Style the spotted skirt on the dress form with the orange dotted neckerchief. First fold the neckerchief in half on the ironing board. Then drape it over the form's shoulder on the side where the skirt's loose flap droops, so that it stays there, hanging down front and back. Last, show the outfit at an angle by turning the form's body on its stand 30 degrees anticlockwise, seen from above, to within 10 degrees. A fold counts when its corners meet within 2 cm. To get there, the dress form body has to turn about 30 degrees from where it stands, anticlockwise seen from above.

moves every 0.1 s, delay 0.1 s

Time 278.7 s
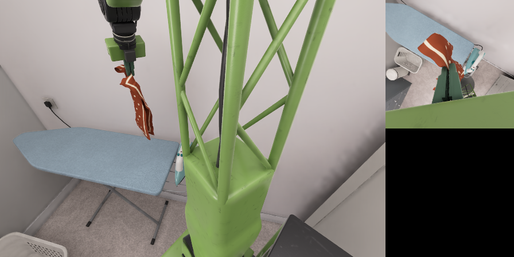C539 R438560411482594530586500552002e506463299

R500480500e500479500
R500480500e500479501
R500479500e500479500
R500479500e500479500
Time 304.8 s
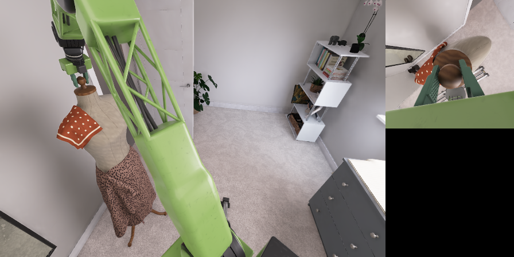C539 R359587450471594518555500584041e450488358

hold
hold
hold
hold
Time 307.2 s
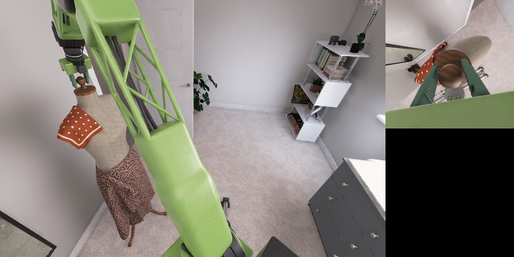C539 R358587450471594518553500585052e450488358

hold
R502496500500499500500
R505487499
R509476497500499500500
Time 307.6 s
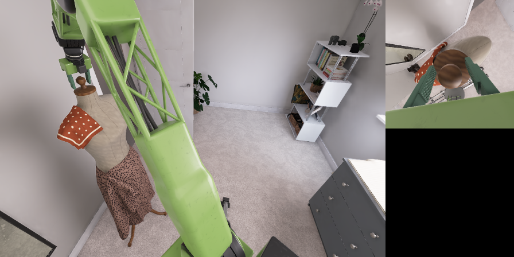C539 R359586450471594518553500585066e450488358

R512466493
R515462489
R521464483
R526472477
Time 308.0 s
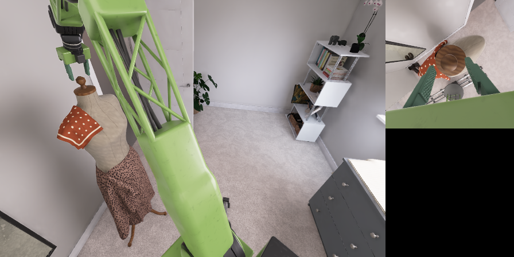C539 R364573447470594518552500585066e456483352

R529482472
R531490469
R532493467
R533493467
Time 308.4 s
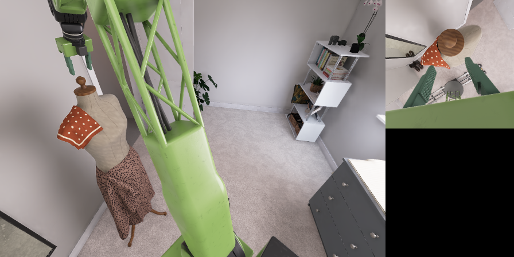C539 R376564436470594518552500585066e468475340

R533493468
R529494472
R522495478
R513497486
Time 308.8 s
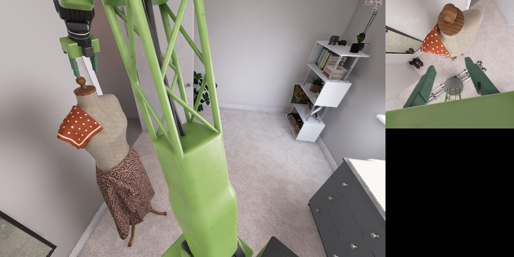C539 R389561422470594518552500585066e480469327

hold
R501500500
hold
hold
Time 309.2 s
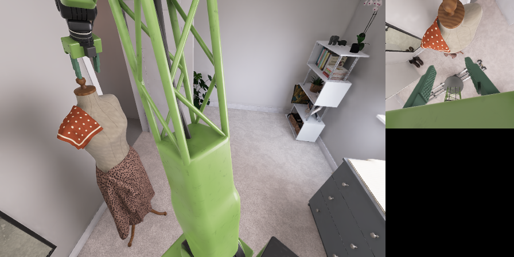C539 R393561419470594518552500585066e483467323

hold
hold
hold
hold
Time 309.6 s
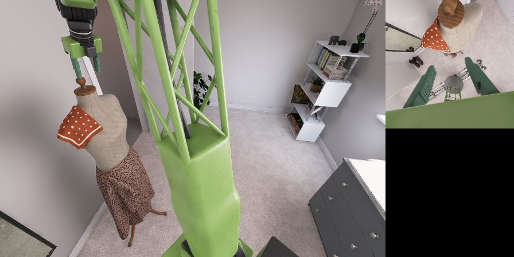C539 R393561419471594518552500585066e483467323

hold
hold
hold
hold
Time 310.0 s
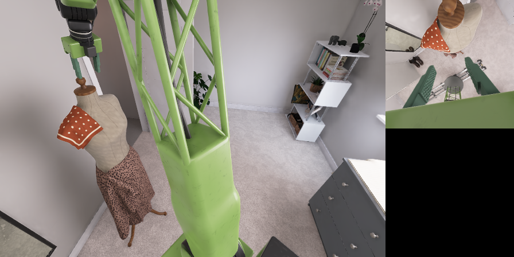C539 R393561419471594518552500585066e483467323

hold
hold
hold
hold
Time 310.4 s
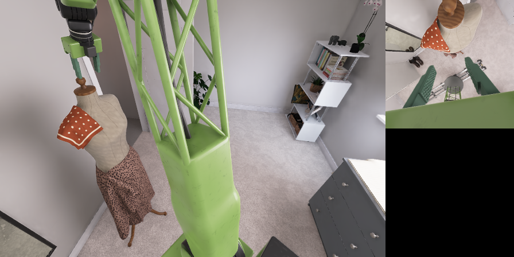C539 R393561419471594518552500585066e483467323

done
